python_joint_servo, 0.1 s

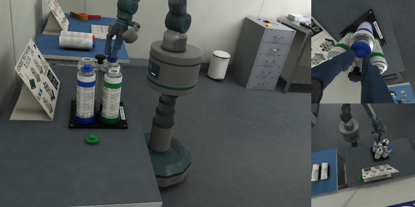R joints -25 22 113 2 26 -1, 544 239 1069, 29 14 -95, -41 91 1, 23. Torso joints 254. Base. Camera 1080 1515 1584, -48 -74 -48, -87 47 15
arm.servo_j([-0.430, 0.384, 1.966, 0.027, 0.461, -0.016])
arm.gripper.move(0.023)
torso.move(0.254)
base.move(0.000, 0.000, 0.000)

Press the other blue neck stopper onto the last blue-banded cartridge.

arm.servo_j([-0.432, 0.395, 1.957, 0.022, 0.465, -0.011])
arm.gripper.move(0.000)
